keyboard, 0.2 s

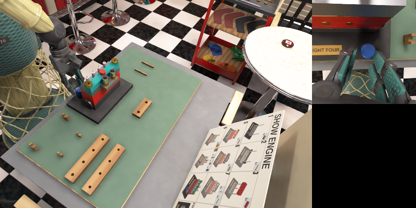R -259 656 555, 18 97 -19, -73 0 -68, 34. Base. Camera 724, 8 80 60, 100 -10 0

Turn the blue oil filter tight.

> a5 s7 q21 x1
